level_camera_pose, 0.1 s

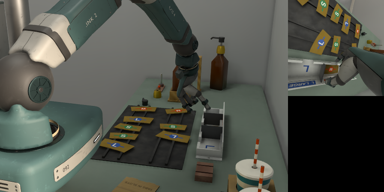R 187 428 1099, 59 78 -21, -47 55 69, 42, tips 15 7 124, 15 86 125, 6 43 74. Base. Camera 526, 0 33 95, 100 0 0
R547607525559578479453555569042t500500500i500500500m500500500 B500500500

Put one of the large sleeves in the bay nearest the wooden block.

R540610521543586472484538591042
